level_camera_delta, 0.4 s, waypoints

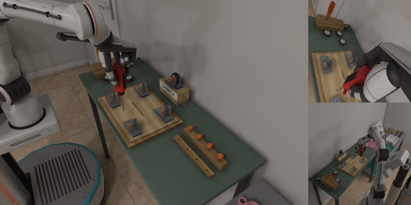R -148 430 700, 5 100 0, 29 -2 96, 36, tips 24 37 177, 33 94 178, 8 94 178, -15 61 80, -31 59 72. Base. Camera 665, -2 62 78, 100 3 0

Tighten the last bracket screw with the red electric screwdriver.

R424459626501503501485t498530491i499486496m499485494r500500499l501499500 B500500500
